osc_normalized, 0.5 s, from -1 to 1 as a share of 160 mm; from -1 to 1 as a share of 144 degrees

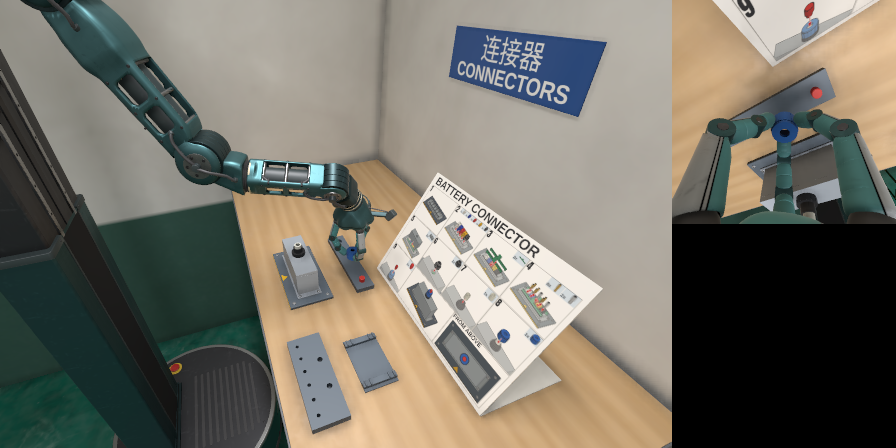R 532 -99 871, 0 0 -100, -86 -51 0, 27, tips 0 -21 152, 19 11 152, -19 11 152. Base. Camera 268 -743 1432, 27 78 -56, 94 -34 -2

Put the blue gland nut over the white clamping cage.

[-0.005, -0.001, 0.297, 0.000, 0.000, 0.000, 0.84, 0.000, 0.000, 0.000, 0.000, 0.000, 0.000, 0.000, 0.000, 0.000, 0.000, 0.000, 0.000]
